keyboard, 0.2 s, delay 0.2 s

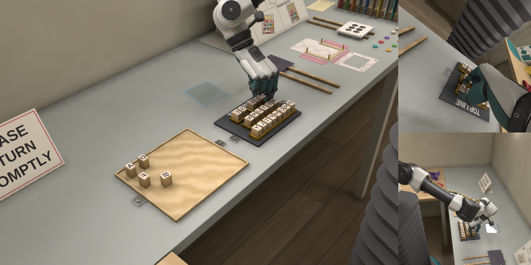R 145 568 900, 0 100 -1, 71 -1 -71, 10, tips 15 30 125, 15 64 125, 7 45 63, -11 42 56, -22 42 51. Base. Camera 604, -2 60 80, 100 3 0

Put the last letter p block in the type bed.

> r10 s1 e1 z3 thumb 0 -1 0 ring 0 0 1 little 0 0 1
